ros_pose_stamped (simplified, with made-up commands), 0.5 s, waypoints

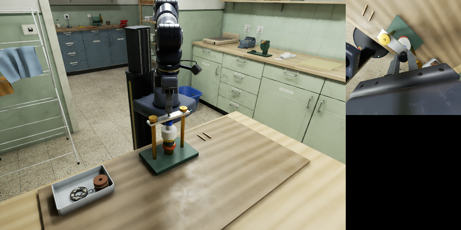R 415 -349 1043, 0 0 -100, 71 -70 0, 23. Base. Camera 849 -804 1360, -59 65 -48, 73 68 1
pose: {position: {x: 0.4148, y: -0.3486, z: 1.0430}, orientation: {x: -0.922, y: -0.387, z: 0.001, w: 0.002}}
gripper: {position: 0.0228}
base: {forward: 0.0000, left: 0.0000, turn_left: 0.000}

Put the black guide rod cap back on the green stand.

pose: {position: {x: 0.4139, y: -0.3482, z: 1.0278}, orientation: {x: -0.922, y: -0.387, z: 0.001, w: 0.000}}
gripper: {position: 0.0137}
